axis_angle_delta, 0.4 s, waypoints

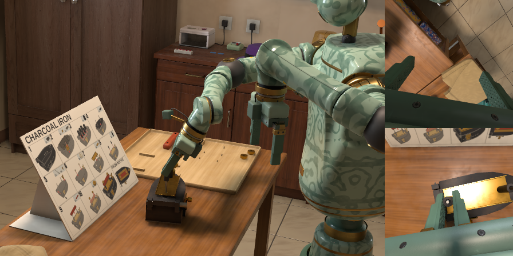R 541 87 931, 48 -3 -87, -8 -100 -1, 14. L 316 363 1116, -1 -1 -100, -30 96 -1, 110. Base. Camera 499 1714 1635, -1 -94 -33, -100 -1 6

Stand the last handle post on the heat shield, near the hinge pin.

right position: 0.0 0.0 -3.1; rotation: -0.64 -0.77 -0.03 0.2; gripper: 0.7
left position: -0.1 -0.1 0.1; rotation: 0.33 -0.94 -0.01 0.1
base: 0.0 0.0 0.0
